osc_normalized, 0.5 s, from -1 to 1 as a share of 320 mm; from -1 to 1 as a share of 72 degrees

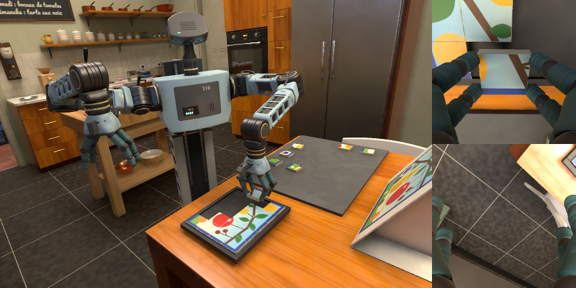R 451 -362 261, 0 0 -100, 43 91 0, 112, tips 19 -66 131, 19 66 131, -19 66 131, -19 -66 131. L 502 52 60, 0 0 -100, -91 -42 0, 45, tips 19 31 131, 19 -30 131, -19 -30 131, -19 31 131. Base. Camera 1146 -302 526, -88 31 -36, 36 93 -9

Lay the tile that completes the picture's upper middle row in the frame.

[0.000, 0.000, 0.000, 0.000, 0.000, 0.000, -1.00, 0.000, 0.000, 0.000, 0.000, 0.000, 0.000, 0.000, 0.000, 0.000, 0.000, 0.000, 0.000, 0.002, -0.007, -0.065, 0.000, 0.000, 0.000, 0.47, 0.000, 0.000, 0.000, 0.000, 0.000, 0.000, 0.000, 0.000, 0.000, 0.000, 0.000, 0.000, 0.000, 0.000, 0.000]
